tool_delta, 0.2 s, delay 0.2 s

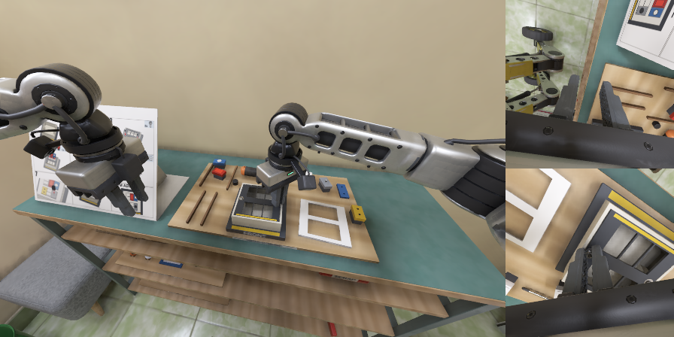R 66 332 296, 0 100 0, -84 0 -55, 8. L -239 263 228, -1 100 0, 18 0 98, 28. Base. Camera 1206, 0 61 79, 100 0 0

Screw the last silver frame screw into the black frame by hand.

R501500500500500612492 L500500500 B500500500
